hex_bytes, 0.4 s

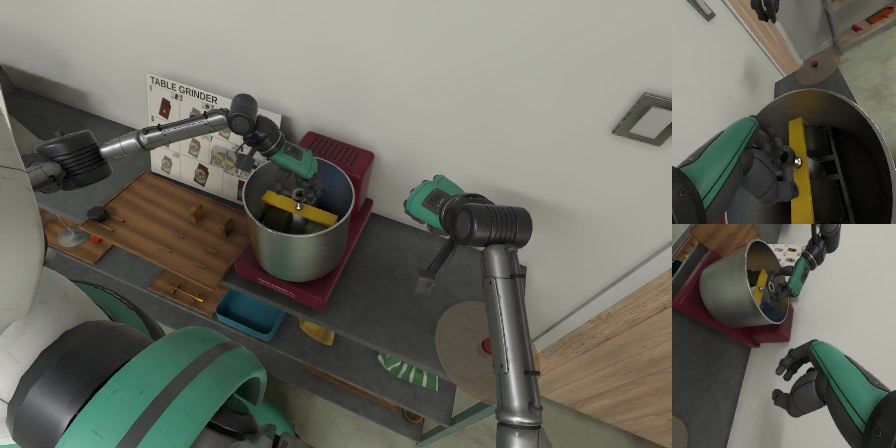R 208 472 391, 43 82 37, -66 1 75, 20, tips 15 30 124, 24 64 125, 6 64 125, -10 41 66, -21 39 59. L -35 588 540, 0 100 0, -100 0 3, 18, tips 17 -23 107, 17 -69 108, 6 -45 63, -10 -43 55, -22 -42 50. Base. Camera 833, 6 78 62, 100 -8 0

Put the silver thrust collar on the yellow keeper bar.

800800800800800800CB080080080080080080080080080080080080080080080080A807826800800800F71800800800800800800800800800800800800800800800800800800
